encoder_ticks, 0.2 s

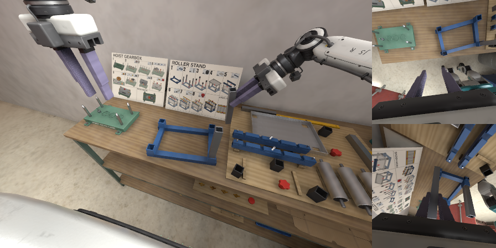R joints 102 20 -105 49 -41 74 98, 612 -51 229, -2 60 -80, -97 -21 -13, 25. L joints 126 65 -94 104 -67 114 -136, 380 340 339, 0 0 -100, 0 -100 0, 50. Torso joints 394. Base. Head 15 45. Camera 149 22 525, 68 19 -71, 27 -96 0
3207,2274,855,2608,1587,2895,3164,25,3486,2785,984,3230,1290,3349,497,50,394,0,0,2048,2224,2563

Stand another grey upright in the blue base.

3168,2228,882,2557,1633,2893,3211,0,3487,2785,984,3230,1291,3349,498,50,394,0,0,2048,2223,2563
